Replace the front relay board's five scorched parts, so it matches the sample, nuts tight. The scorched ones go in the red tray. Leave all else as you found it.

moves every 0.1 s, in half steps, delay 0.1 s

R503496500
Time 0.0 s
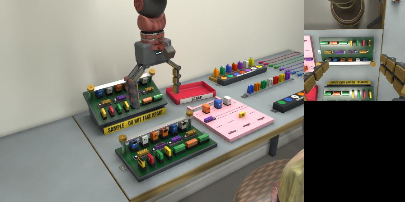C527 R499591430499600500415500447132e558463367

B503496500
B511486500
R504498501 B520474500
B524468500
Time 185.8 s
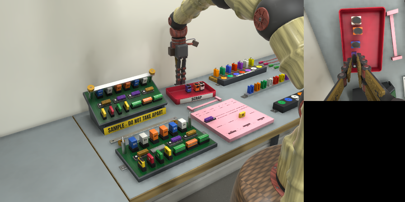C527 R526626549500600500532500405012e556519455

R500538497500498500500
R501554496
R500548497
R501534496
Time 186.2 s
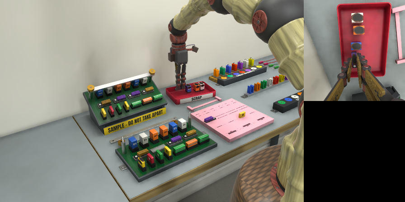C527 R526634550500600500532500405012e555523456

R501518496
hold
hold
R500498497
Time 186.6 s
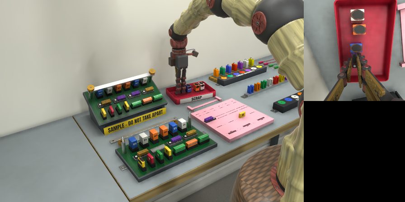C527 R526638549500600500532500405012e555525457

hold
hold
R500498497500500500512
hold
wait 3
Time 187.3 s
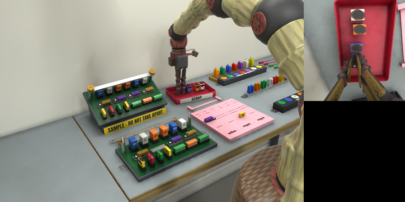C527 R526638550500600500532500405012e555526457

hold
hold
hold
R501484496
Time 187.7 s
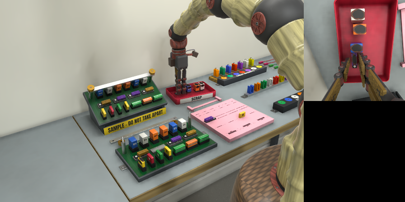C527 R526639550500600500532500405024e555526457

R502468494
R506452479
R514448453500498500500
R524452427500496500500
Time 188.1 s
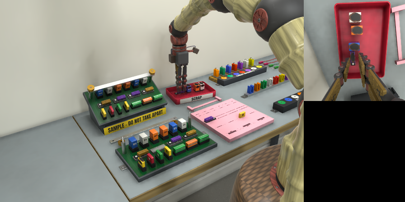C527 R527633547500600500532500405024e555522456

R530460407500492500500
R534470397500490500500
R534478395498490499500
R535486393497490500500
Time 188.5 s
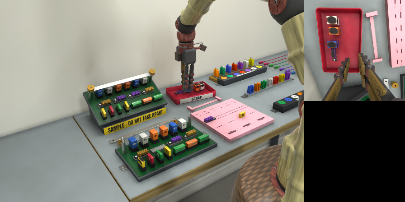C527 R533626529500600501538501407024e559503444

R534490395497490500500
R535492393498490499500
R535494393498490499500
R535498393498490499500
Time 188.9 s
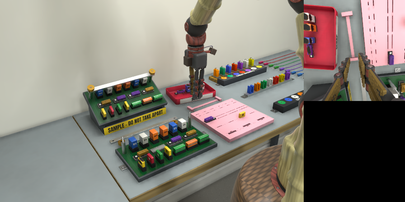C527 R540625508500600501544501410024e563490431

R537504394497490500500
R533510399497492500500
R530516409498494499500
R524518430498496499500
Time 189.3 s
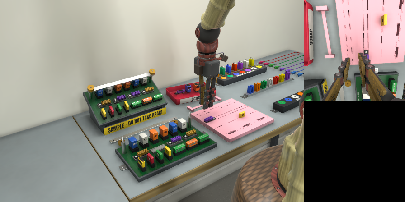C527 R547627488499600501549501413024e567482419

R514522455
R507518478
hold
hold
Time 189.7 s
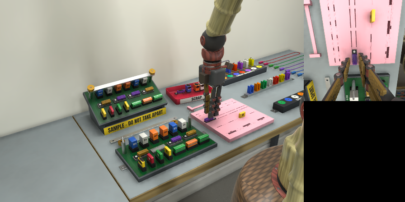C527 R550631480500600500550500414024e569481416

hold
hold
hold
hold
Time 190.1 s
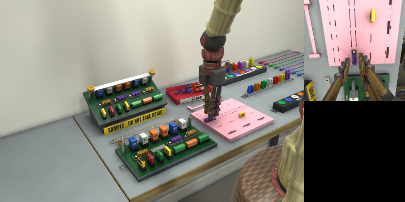C527 R550631480500600500550500414024e569481416

hold
R503498500
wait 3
R500510497
R501522498
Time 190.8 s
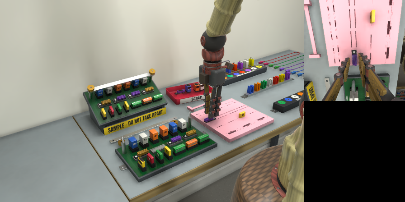C527 R550631480500600500550500414024e569481416

R501526498
R500518500
R500510497
hold
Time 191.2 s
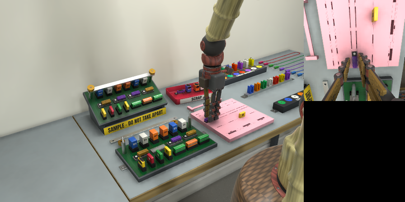C527 R550636480500600500550500414024e568483419

hold
R501496498
hold
R501496498500498500482
hold
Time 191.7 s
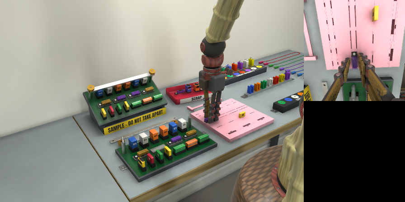C527 R550636480500600500550500414024e568484419

R501498498500500500500
R501498498
hold
hold
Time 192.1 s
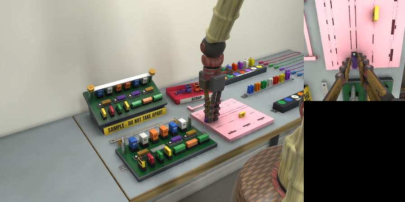C527 R550637480500600500551500414016e568484419

hold
hold
hold
hold
